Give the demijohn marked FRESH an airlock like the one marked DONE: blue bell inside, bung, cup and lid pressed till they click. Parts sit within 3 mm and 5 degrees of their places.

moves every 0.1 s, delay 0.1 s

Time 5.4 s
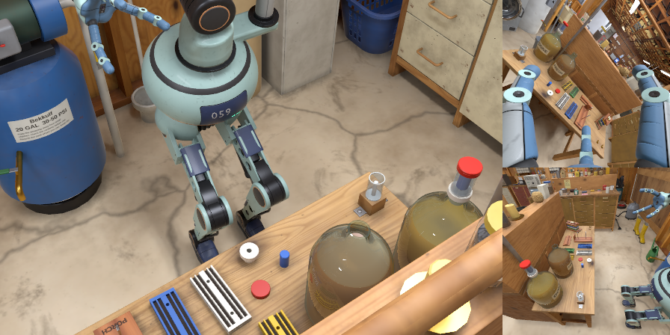C548 R438664484568517429435471430142t500418647i571541647m429541647e468609548

hold
B503498501
B512492504
B525484507
B536477510
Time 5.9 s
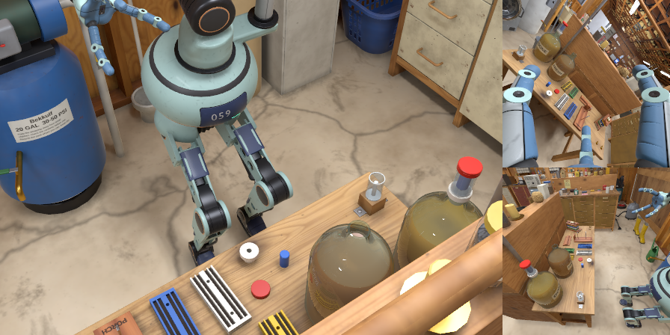C548 R439663479569517430436471429142t500418647i571541647m429541647e468609542

B543472513
B547470514
B548469515
B543472513
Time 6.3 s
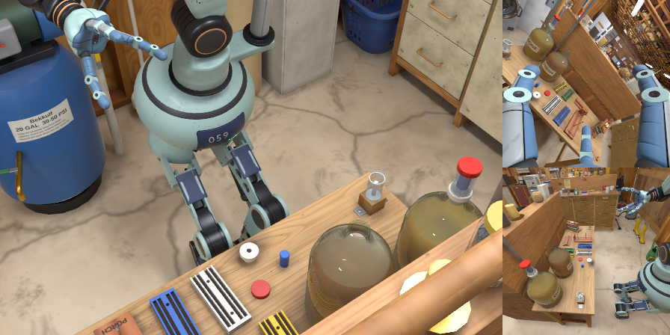C548 R441664449572518433439471426142t500418647i571541647m429541647e467609518

B536476511
B526483508
B515490505
hold
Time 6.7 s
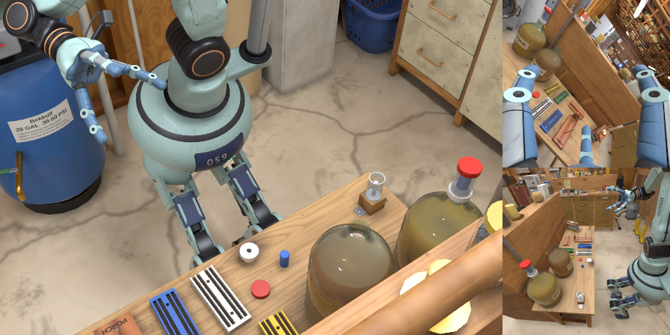C548 R442664436574518435441471425142t500418647i571541647m429541647e467609503

hold
hold
hold
hold
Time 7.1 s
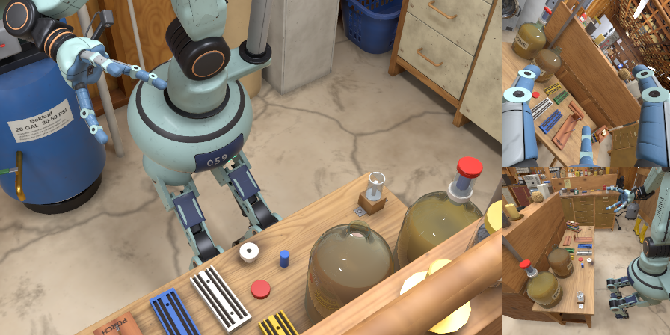C548 R442664438574518435441471425142t500418647i571541647m429541647e467609504

hold
hold
R505507498503500503500t500511500i491495500m509495500
R510516496506500506500t500512500i490494500m510494500
R516525494510500509500t500511500i491495500m509495500
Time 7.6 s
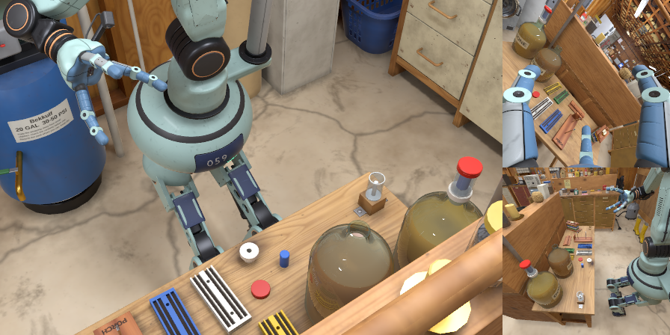C548 R443666437573522435441472424135t500424647i566538647m434538647e469609504

R520531492513499511500t500507499i491495499m509495499
R523533492514499512500t500506500i491495500m509495500
R523535492514499513500t500505500i491495500m509495500
R523535492515498513500t500506500i490494500m510494500
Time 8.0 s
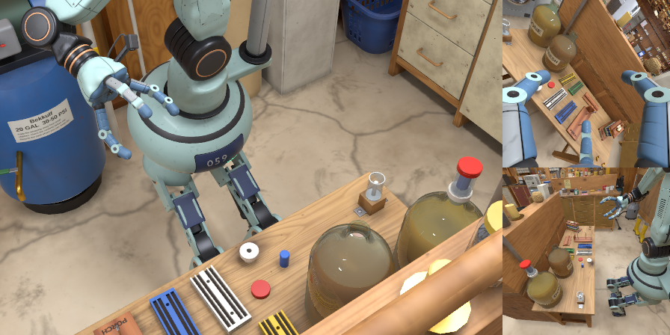C548 R453682433568547444447479418108t500436647i553531647m447531647e475609507

R523534492515497512500t500507500i490494500m510494500
R523535492514498513500t500508500i490494500m510494500
R523535492514498513500t500508500i490494500m510494500
R524535493514500514500t500508500i490494500m510494500
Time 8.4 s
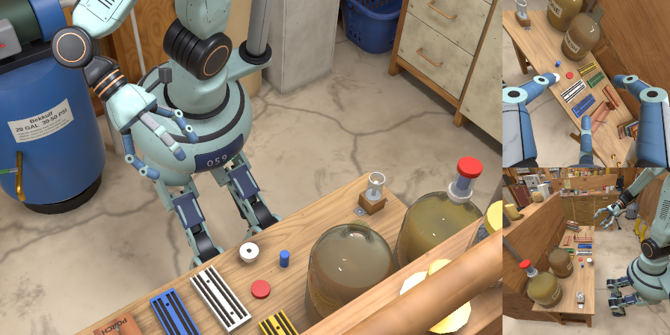C548 R463698430560569460453489412084t500445647i541524647m459524647e476609509

R524535493513502514500t500508500i490494500m510494500
R525534495511502515500t500508500i495497500m505497500
R525534497509501516500t500511500i496498500m504498500
R526535498508500517500t500512500
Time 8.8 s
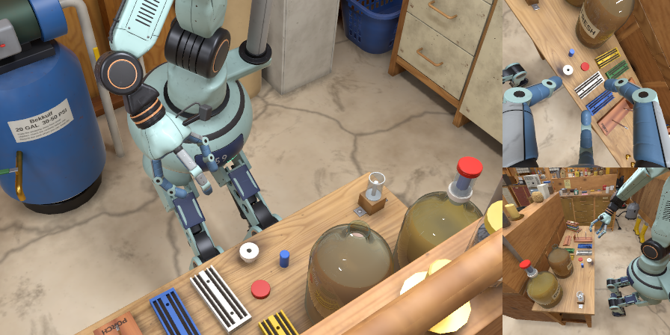C548 R472712427544585472453495412066t500454647i533519647m467519647e476609509

R527535498507499517500t500508498i487493496m513493496
R526535498507497515500t500504500i499499500m501499500
R525536498507496514500
R524537498508496514500
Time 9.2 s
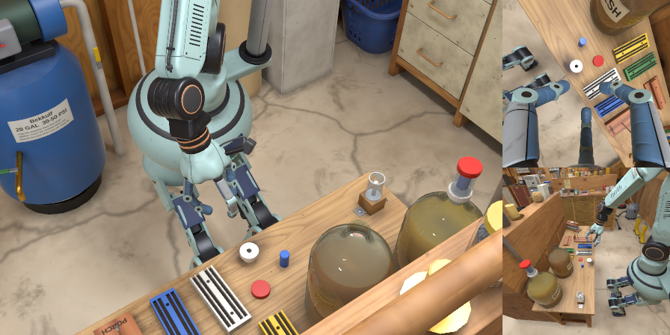C548 R483728427523596484457495410050t500463646i527516646m473516646e475611500

R522537499508496513500
R519538500507495511500i501501500m499501500
R515538500506496510500
R510529499504497507500
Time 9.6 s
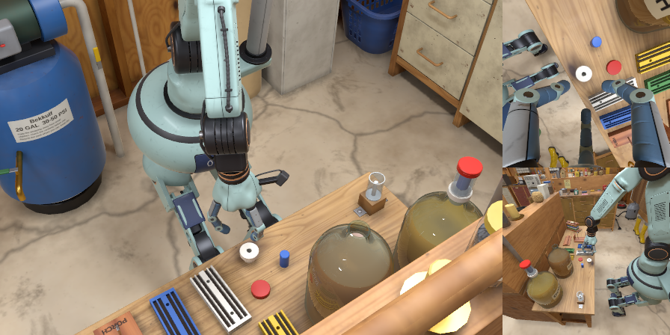C548 R492745426505600496465498406056t500464647i531518647m469518647e481618483

R505520500503498504500
R501510501
R500504500
hold
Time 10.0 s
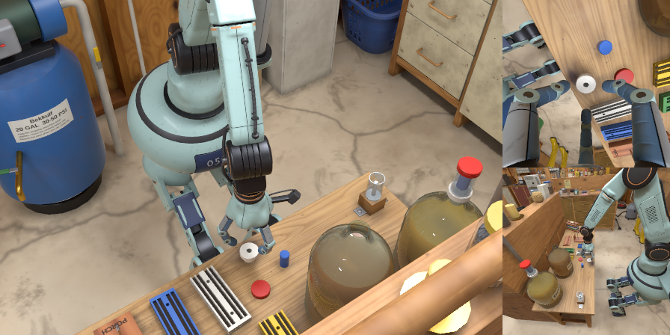C548 R493753426500600500467500406056t500464647i531518647m469518647e483621478

hold
hold
R498504500
R496508500
R496513500
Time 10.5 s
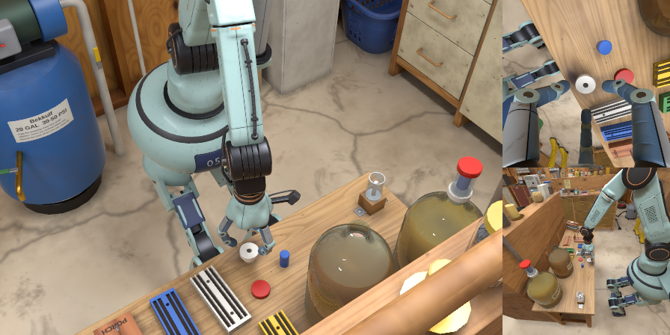C548 R493754426500600500467500406056t500464647i531518647m469518647e483622477

R498518500
R500519500
R500519500
R500515500
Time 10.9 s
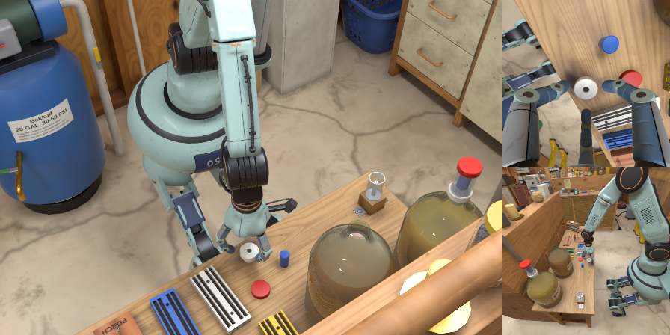C548 R492762426500600500467500406056t500464647i531518647m469518647e485626471

R500511500
R500506501
hold
hold
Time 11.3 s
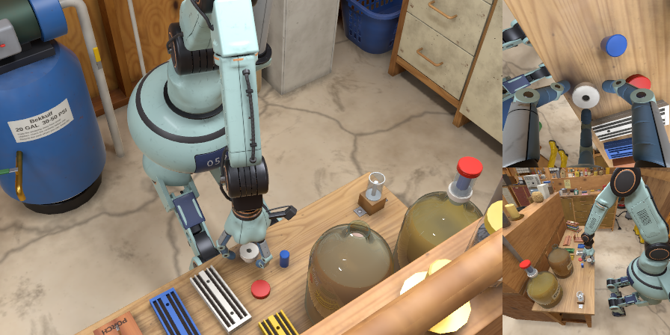C548 R492766426500600500467500406056t500464647i531518647m469518647e485627469

Rt500506500i494497500m506497500
Rt500513500i489494500m511494500
Rt500513500i489494500m511494500
Rt500509497i488493496m512493496
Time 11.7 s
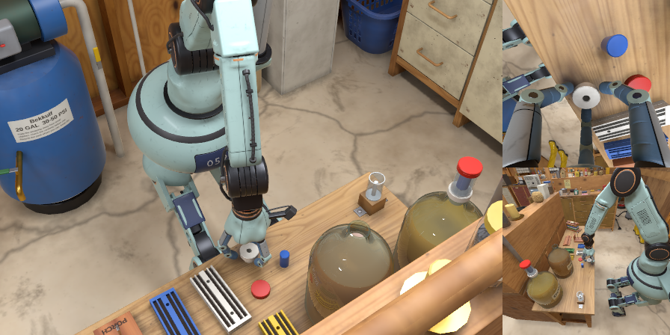C548 R492765426500600500467500406037t500474647i523514647m477514647e485627469

Rt500519490i475485485m525486485
Rt500528484i465480475m534480475
hold
Rt500524488i471483481m528484482
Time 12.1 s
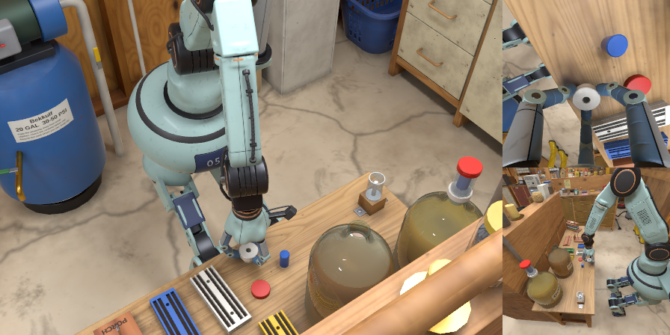C548 R492765426500600500467500406034t500475646i522513646m479512646e485627469

hold
Ri470483481m529483482
hold
R500498500499500500500
R500490500498500499500
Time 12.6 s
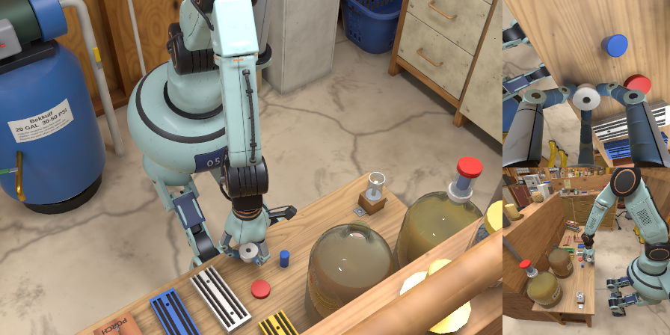C548 R492765426500600500467500406034t500475646i522513646m479512646e485627469

R500478500495500498500
R502464498488500496500
R504453496482500494500
R507446493480499493500
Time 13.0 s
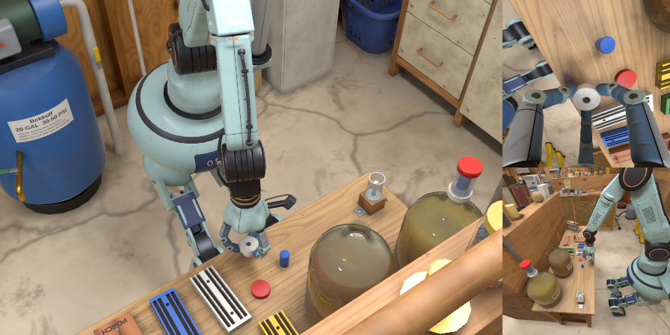C548 R493753425504599486467489406034t500475646i522513646m479512646e481617484

R510443490481498494500
R513442487487496496500
R515441485492495499500
R516442484498495501500t500525487i469481478m531482479
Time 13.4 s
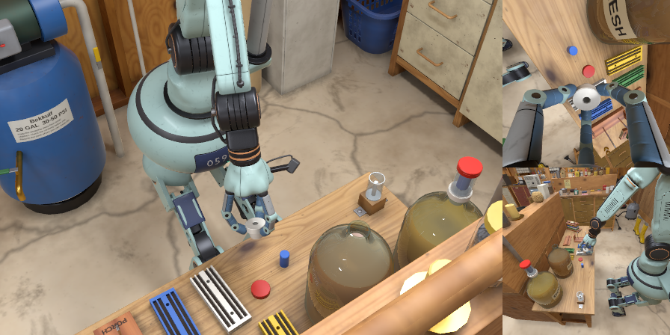C548 R498728420512592464469469410034t500475646i522513646m479512646e476610506

R518442483501495502500t500528484i465479474m534480475
R519443482502495502500t500531482i462478470m537478471
R521442482502494502500t500533481i461477468m538478469
R524445483499494500500
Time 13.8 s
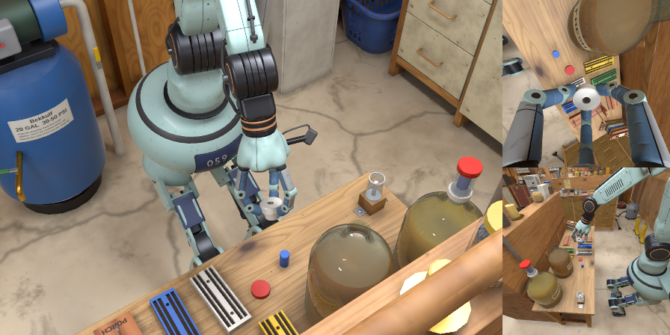C548 R506699411512593466478469408033t500475645i522513646m479512646e474609510

R528448483496493498500
R535454483496493498500
R543461482500494499500
R548478481509496504500
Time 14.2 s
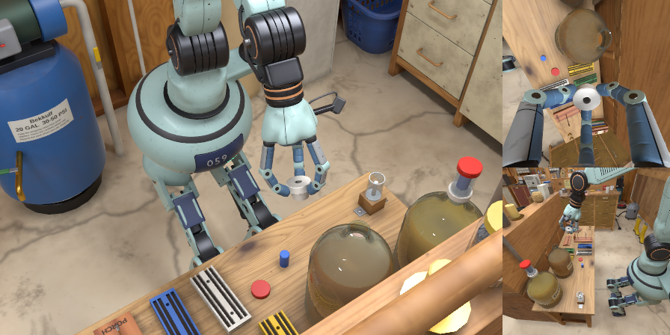C548 R519681405517591463486465407033t500476645i522512646m479513645e476610505

R549494481518497509500
R541510484521498511500
R531520488520498511500
R518523494514499507500
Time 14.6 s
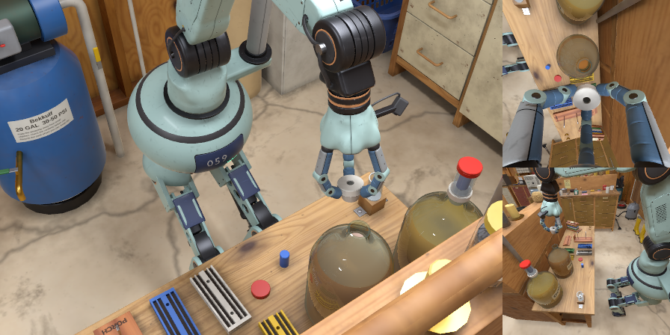C548 R538680397504600492493492401033t500476645i522512646m479513645e493624478

R508521498509500504500
R502512500t500530483i462478471m536478472
R500506500t500525487i468482478m530481479
R500502500t500523489i470483481m528483482
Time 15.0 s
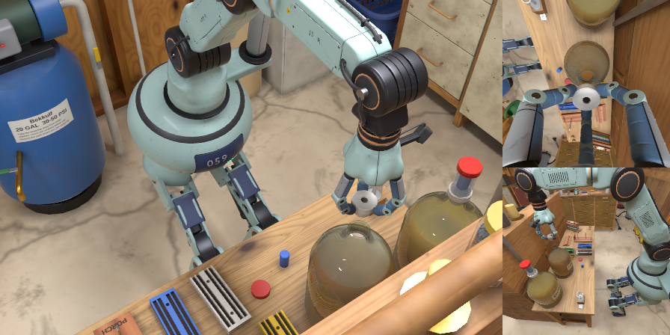C548 R540686397500600500493500400033t500475645i522513646m479512645e496629472

hold
hold
R500508499
R500515499
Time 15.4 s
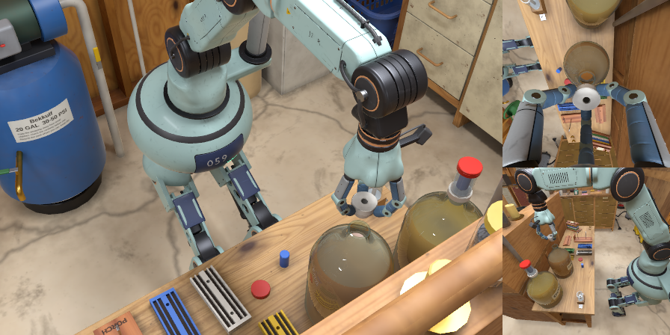C548 R540688397501600500493500400034t500475645i522513646m479512646e496629472

R500520499500500501500
R501521499
R501519500
R500515501
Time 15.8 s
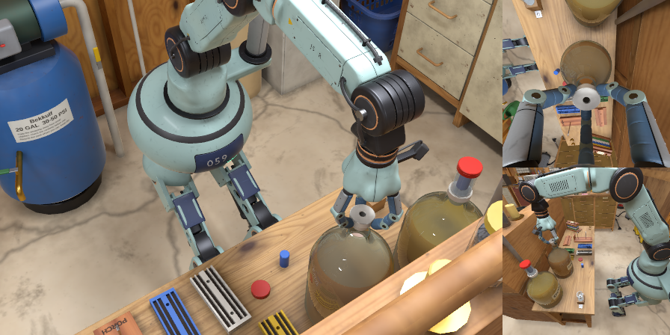C548 R541696397499600500493500400034t500475645i522513646m479512646e497629472

R500511500
R500508500
R500504500
R500501500
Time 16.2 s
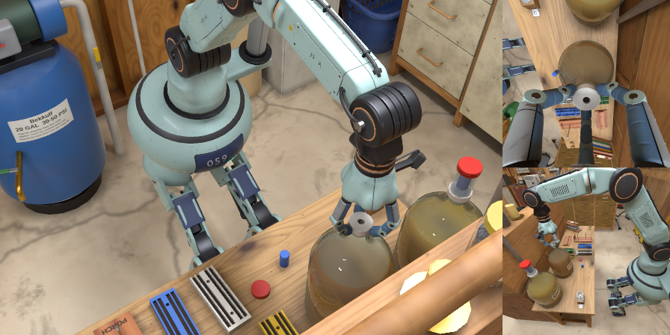C548 R541700397500600500493500400034t500475645i522513646m479512646e497629471

hold
hold
R500505500
R500510500501500500500
R500510500
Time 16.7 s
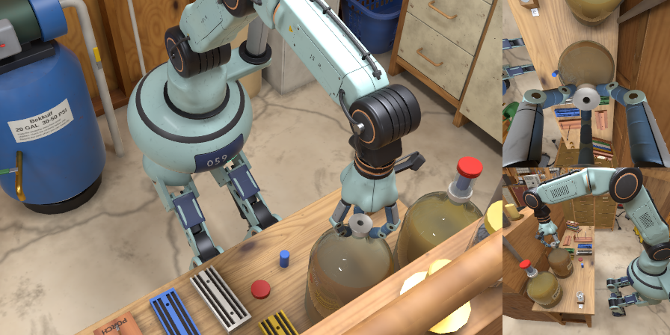C548 R541702397500600500493500400034t500475645i522513646m479512646e497630471

R500508500
R500510500t500526486i467480476m532481477
R500512500t500529483i464478472m536479473
R500514500t500533481i461477469m539478469
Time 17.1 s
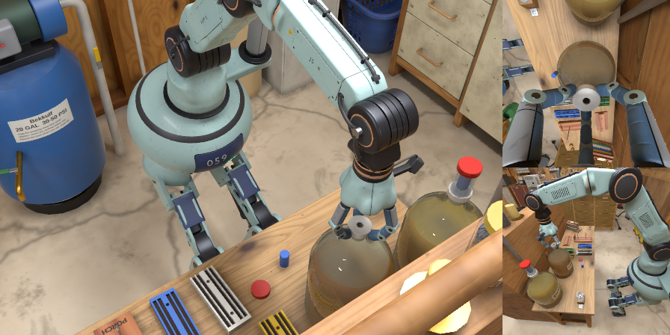C548 R541703397500600500493500400033t500475645i521513645m479512645e497630471

R500515500
R500515500t500532481
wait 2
R501510500t500517492i478487488m522487488
R501505500t500500501i499500500m501500500
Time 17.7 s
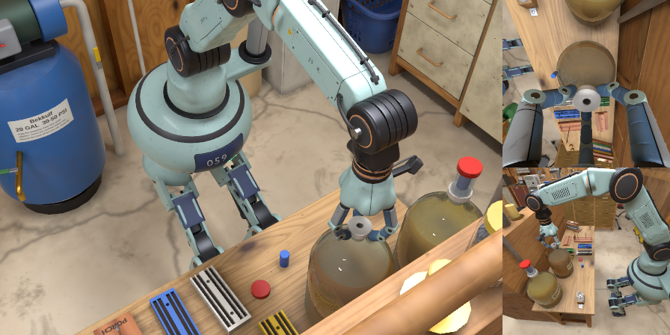C548 R541703397500600500493500400033t500476644i521513645m479513645e497630471

R500502499t500498500i501500500m499500500
R500501500t500496500i503501500m498501500
R500500500t500492500i507504500m494504500
Rt500490501i508504501m492505501
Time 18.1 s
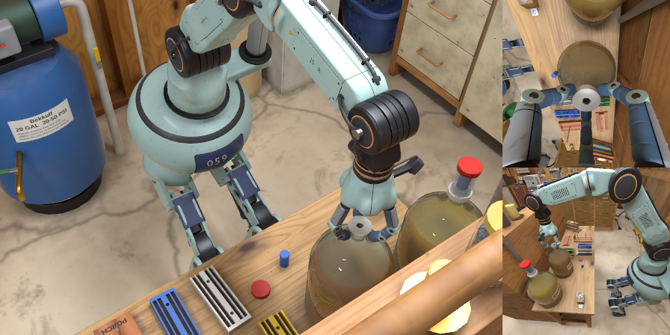C548 R541703397500600501493500400042t500471645i525515645m475514645e497630471

Rt500494501m493504501
Ri503501501m496502501
R500498500t500500501
R500490500499500499500
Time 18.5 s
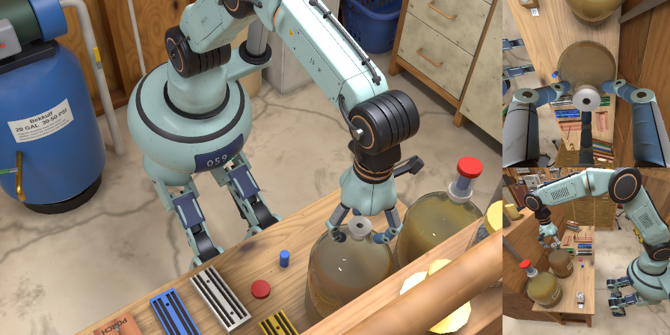C548 R541703397500600501493501400056t500465646i531518646m469518646e497630471

R501480502497500498500t500499500
R503473513491500493500t500506499i491495498m509495498
R507472526485500488500t500502500i498499500m502498500
R510476541480500485500t500509498i490494497m510494497
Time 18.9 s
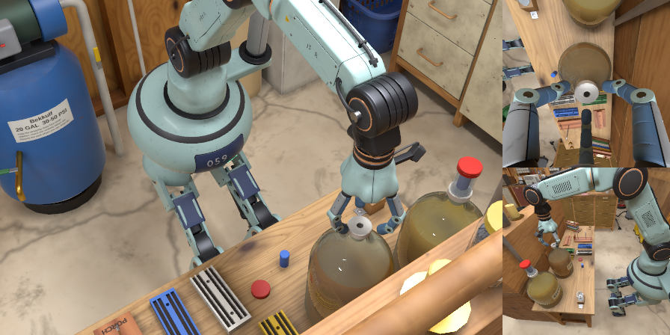C548 R543692402509599487493488401047t500468646i527515646m473516646e491620483

R513487551480499484500t500499501i502501501m498501501
R515501557487499487500i503502501
R517514557495499492500
R518525554502498496500t500498500
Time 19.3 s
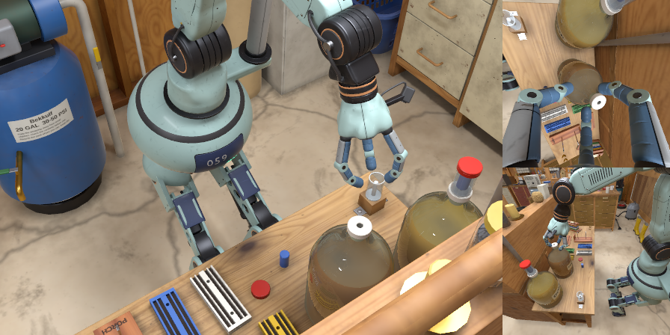C548 R550692425527591467490469406049t500467647i528516646m472516646e477610506

R517532550507497499500
R517539548506497498500
R516543546504498496500
R515546543504498499500
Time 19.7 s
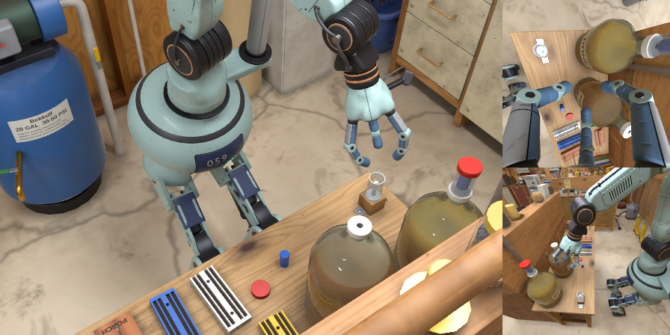C548 R558707445531591473492475404051t500466646i529517647m472516647e476609507

R514548539506498503500
R512549531507499506500
R509547523507499506500
R505535513505499504500
